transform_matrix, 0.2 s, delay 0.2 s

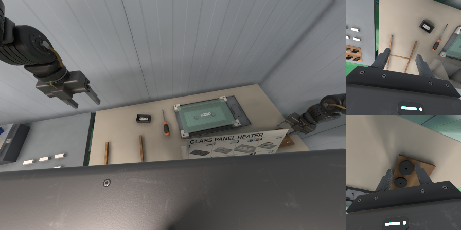R 342 -708 891, 0 0 -100, -78 -63 0, 60. L 389 303 1199, 0 0 -100, 16 -99 0, 70. Base. Camera 116 -4 1551, 49 -3 -87, -6 -100 0
right matrix: 0.626 -0.780 0.002 0.342 -0.780 -0.626 0.001 -0.708 0.000 -0.002 -1.000 0.891; gripper: 0.060
left matrix: 0.987 0.159 -0.002 0.389 0.159 -0.987 -0.001 0.303 -0.002 0.001 -1.000 1.199; gripper: 0.070
base: 0.000 0.000 0.000

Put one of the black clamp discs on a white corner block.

right matrix: 0.627 -0.779 0.003 0.339 -0.779 -0.627 0.002 -0.708 0.000 -0.003 -1.000 0.890
left matrix: 0.987 0.158 -0.003 0.389 0.158 -0.987 0.001 0.303 -0.003 -0.002 -1.000 1.199
